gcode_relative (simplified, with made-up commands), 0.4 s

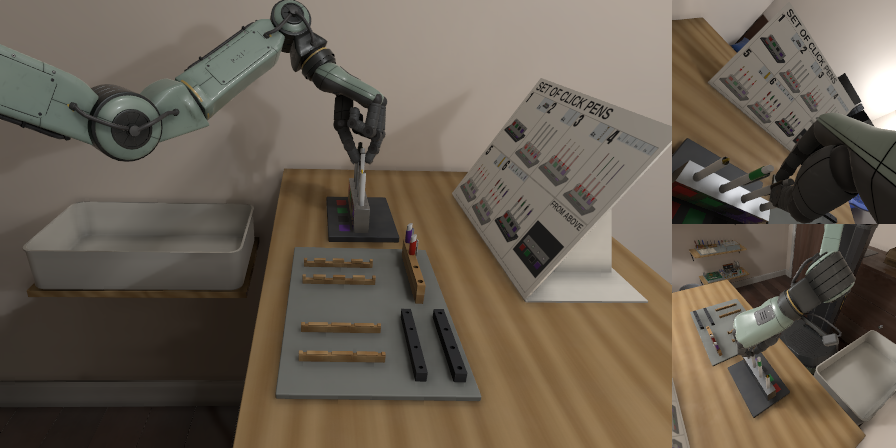R 776 234 963, 0 -30 -95, 91 -39 12, 0, tips 19 45 148, 22 69 150, 8 54 76, -14 52 67. Camera 544 -578 1225, 20 88 -43, 98 -21 3

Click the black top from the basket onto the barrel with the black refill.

G91 G1 X-0.1 Y0.2 Z3.0
